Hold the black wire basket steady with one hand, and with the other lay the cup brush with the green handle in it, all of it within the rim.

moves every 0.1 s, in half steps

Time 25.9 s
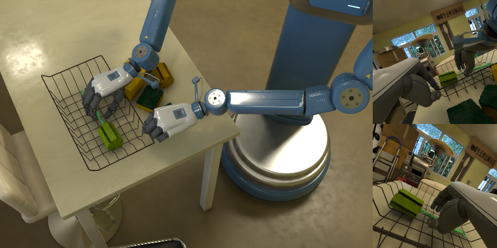C560 R424866468466586461421452462031t521540677i530592678m506593678r482594673l461594655e502792606 L471863449439579493570557542000t521448676i524428678m509436589r485440580l469440572e637805456

R519430525m500499500e479452534
R521410526e475440539
R522400524e471434537
R519398520e470432534
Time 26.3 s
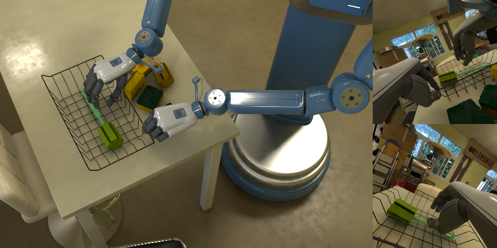C560 R429849473466586461421452462030t521541676i530592678m506592678r482593673l461596655e499781615 L471863449439579493570557542000t521448676i524428678m509436589r485440580l469440572e637805456

R517398519e474434532 L502496501
R515410516e477442525
R514428513e482454518
R509450509e489470510
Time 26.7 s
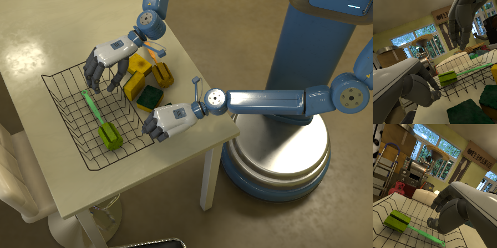C560 R431833476467586461421452462030t521541676i530592678m506592678r482593673l461596655e495769621 L471863449439579494570557542000t521448676i524428678m509436589r485440580l469440572e637805456

R505470507e494484504
R503484504e494492499
R503492504
hold
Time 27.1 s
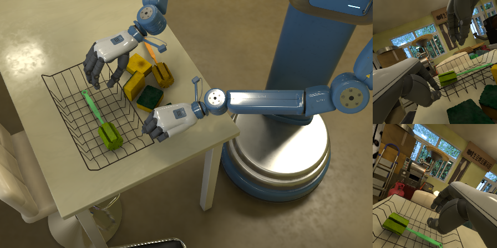C560 R432827477467586461421452462030t521541676i530592678m506592678r482593673l461596655e495767622 L471863449439579493570557542000t521448676i524428678m509436589r485440580l469440572e637805456

hold
Lt501492498r500499499
L504494502t501496499i501504498
Lt500499500i500499500r500501500
L504494500t500500499r500501500
Li500499500
